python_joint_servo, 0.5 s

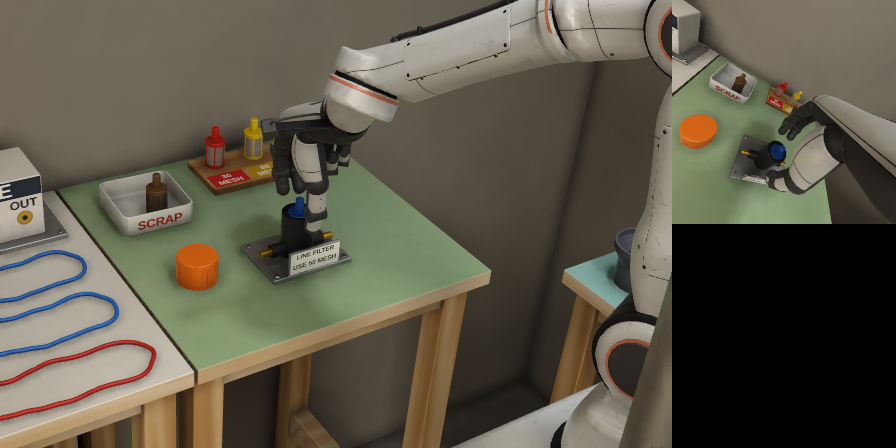R joints -20 0 123 -56 36 60, 592 121 96, 6 -4 -100, 97 -23 6, 74, tips 21 18 177, 34 114 178, 9 114 178, -14 57 94, -31 56 85. Torso joints 454. Camera -466 824 873, 68 -49 -54, -54 -84 8
arm.servo_j([-0.353, 0.005, 2.138, -0.986, 0.626, 1.043])
arm.gripper.move(0.074)
arm.move_thumb(0.021, 0.018, 0.177)
arm.move_index(0.034, 0.114, 0.178)
arm.move_middle(0.009, 0.114, 0.178)
arm.move_ring(-0.014, 0.057, 0.094)
arm.move_little(-0.031, 0.056, 0.085)
torso.move(0.454)

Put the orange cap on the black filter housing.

arm.servo_j([-0.353, -0.002, 2.129, -0.969, 0.640, 1.016])
arm.move_thumb(0.022, 0.018, 0.176)
arm.move_index(0.034, 0.113, 0.178)
arm.move_middle(0.009, 0.115, 0.178)
arm.move_ring(-0.014, 0.058, 0.094)
arm.move_little(-0.030, 0.056, 0.085)
